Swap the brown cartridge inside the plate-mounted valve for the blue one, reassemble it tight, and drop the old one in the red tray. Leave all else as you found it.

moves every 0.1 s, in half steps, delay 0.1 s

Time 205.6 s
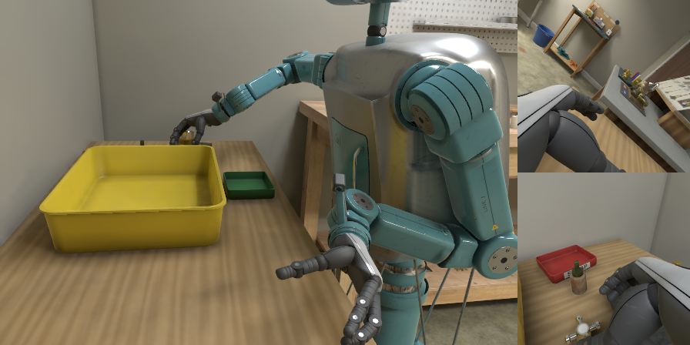C518 R449583541458577451424500565066t515506624i522587625m504588626e537526598 L524580356422513439438484576096t515512623i521394624m504394625e613590415

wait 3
R500500500
Rt500498500i499503500m500495498
Rt500493501i497509501m501478490
Rt500486500i495514500m501463472
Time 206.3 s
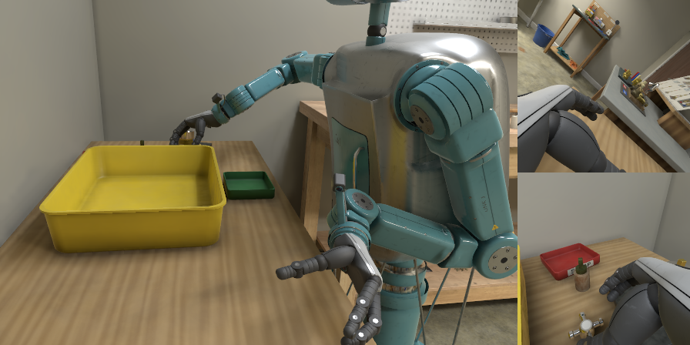C518 R449583541459577451423500564066t515506624i521588625m504587625e536526598 L524580356422513439438484576096t515512623i521394624m504394625e613590415

Rt500485499i495514498m502464460
Rt501489498i498509498m500480462
Ri498505498m500492480
Ri498501499m501498490
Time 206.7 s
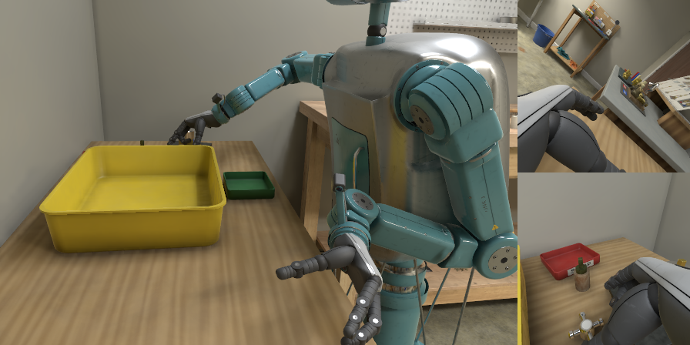C518 R449584541459577451423500564069t515490624i517604624m505545585e536526598 L524580356422513439438484576096t515512623i521394624m504394625e613590415

Rm501499495
R498502499t500502501i499497501
R493514493t500508501i500492500
R487530487t500511501i500490500
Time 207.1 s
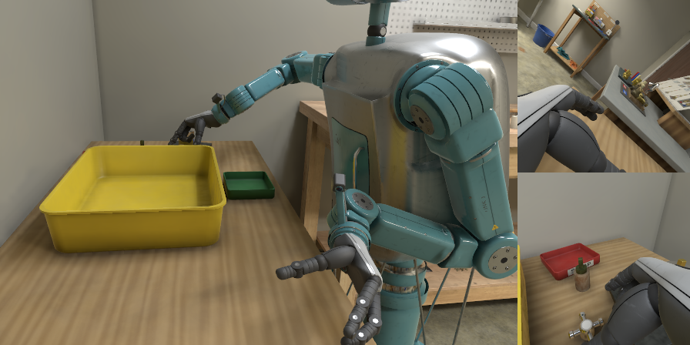C518 R449584541459577451423500564069t516488623i515601625m506543574e536526598 L524580356422513439438484576096t515512623i521394624m504394625e613590415

R487540484497500501500t500513501i500490499
R487544487i500490500
R494538491i500488500
R498526496t499503498i500488500
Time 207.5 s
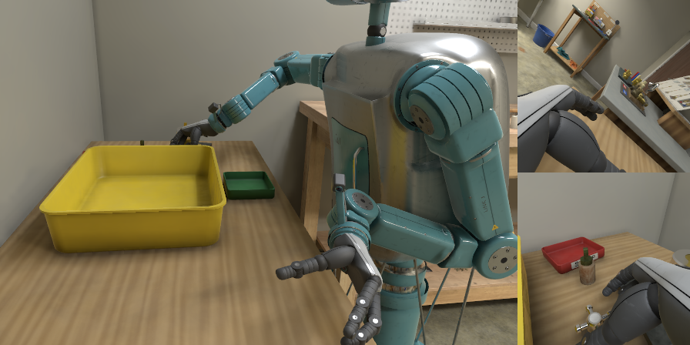C518 R446591538459576450423500564048t516503626i515588625m507543574e529527596 L524580356422513439438484576096t515512623i521394624m504394625e613590415

R500512500t499508499i500494500
Rt500510500i500495500
Rt500511500
R500500500t500501500
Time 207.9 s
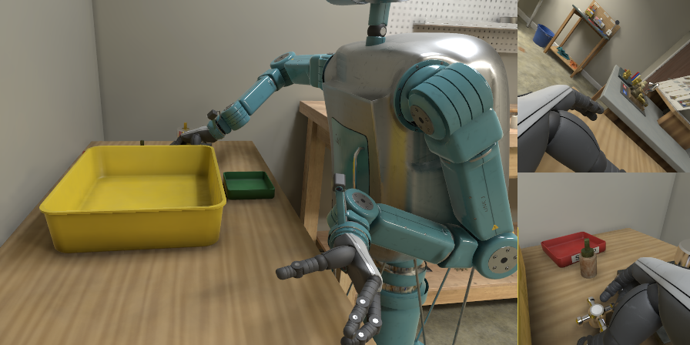C518 R446595537459576450423500564035t515510624i515577626m507543574e528528595 L524580356422513439438484576096t515512623i521394624m504394625e613590415

Rt500504500i500492499m500500499
Ri500499500m499500500
Rt500504500i500501500
Rt500505500i500498500m500500501
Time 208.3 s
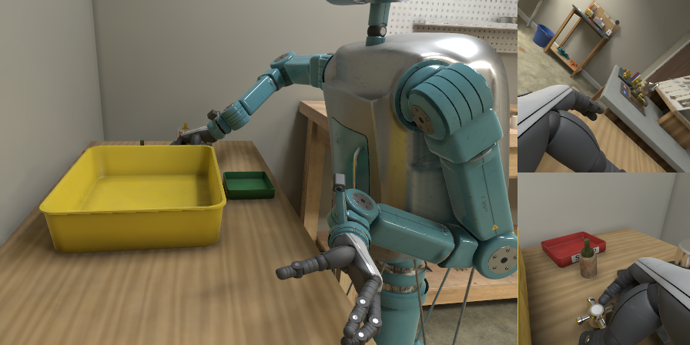C518 R446595537459576450423500564027t515515625i515571625m506543574e528528595 L524580356422513439438484576096t515512623i521394624m504394625e613590415

Rt500505500i500495500
Rt500505500
Rt500505500i500496500
Rt500505500i500495500
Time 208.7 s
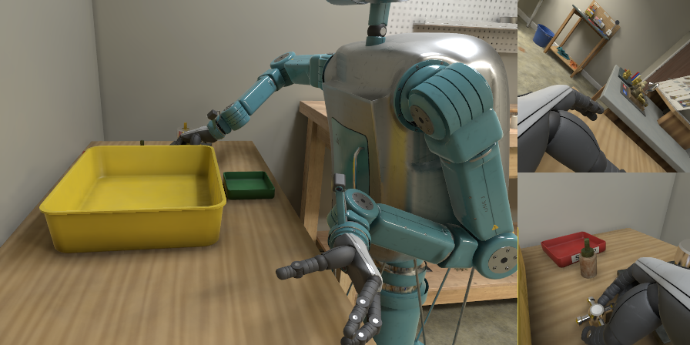C518 R446595537459576450423500564019t515521625i515568625m506543574e528528595 L524580356422513439438484576096t515512623i521394624m504394625e613590415

Rt500505500
Rt500505500i500495500
Rt500505500i500495500
Rt500505500i500495500
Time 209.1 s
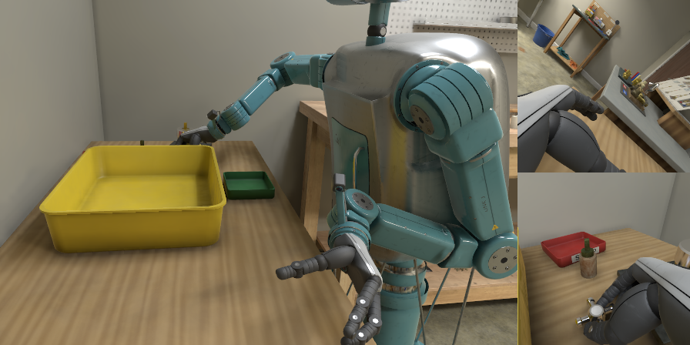C518 R446595537459576450423500564011t515527625i516563626m506543574e528528595 L524580356422513439438484576096t515512623i521394624m504394625e613590415

Rt500503499i500497499
Rt500509497i501492497m500500498
Rt501514496i502487495m500500497
R500490500t501516495i502485495m500500497
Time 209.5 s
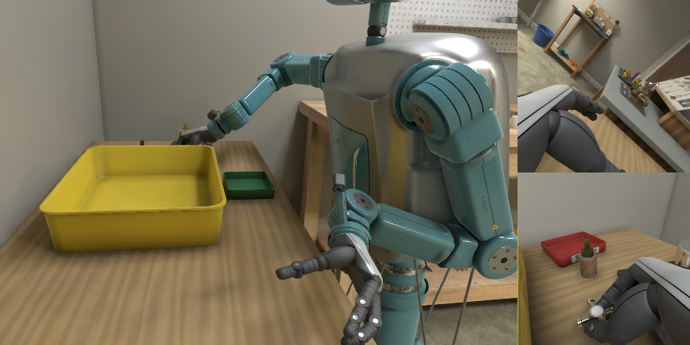C518 R446595537459576450423500564009t515528624i515561625m506543573e528528595 L524580356422513439438484576096t515512623i521394624m504394625e613590415

R501470503m500500497
R500452514m500500497
R499444533500504500500i503485495m500500497
R499442555500506500500m500500497
